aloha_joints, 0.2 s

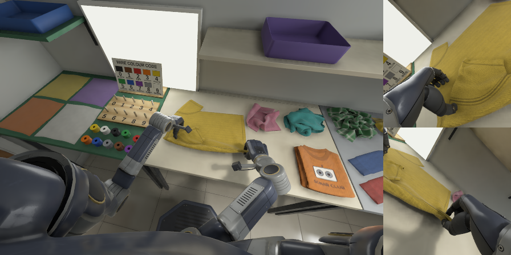R joints 83 -43 -52 121 9 -57 -58, 421 -175 820, 26 2 -97, 96 8 26, 0, tips 16 40 123, 17 54 124, 6 45 63, -10 43 56, -22 42 51. L joints 51 19 -67 97 10 -70 14, 499 167 778, -3 0 -100, -99 10 3, 60, tips 15 -10 124, 21 -84 125, 4 -85 126, -13 -84 122, -27 -87 109. Torso joints 561. Base. Head 11 55. Camera 103 15 1411, 56 11 -82, 20 -98 0
[0.883, 0.338, -1.161, 1.695, 0.174, -1.220, 0.240, 0.63, 0.015, -0.010, 0.124, 0.021, -0.084, 0.125, 0.004, -0.085, 0.126, -0.013, -0.084, 0.122, -0.027, -0.087, 0.109, 1.453, -0.754, -0.905, 2.111, 0.164, -0.993, -1.021, 0.00, 0.016, 0.040, 0.123, 0.017, 0.054, 0.124, 0.006, 0.045, 0.063, -0.010, 0.043, 0.056, -0.022, 0.042, 0.051, 0.561, 0.000, 0.000, 0.000, 0.197, 0.958]

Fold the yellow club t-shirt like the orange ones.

[0.905, 0.346, -1.154, 1.682, 0.206, -1.209, 0.196, 0.63, 0.014, -0.010, 0.123, 0.021, -0.084, 0.125, 0.004, -0.086, 0.126, -0.013, -0.084, 0.122, -0.027, -0.087, 0.109, 1.450, -0.760, -0.908, 2.112, 0.158, -0.989, -1.018, 0.00, 0.017, 0.048, 0.120, 0.018, 0.045, 0.120, 0.006, 0.045, 0.063, -0.010, 0.044, 0.056, -0.021, 0.041, 0.052, 0.561, 0.000, 0.000, 0.000, 0.197, 0.958]
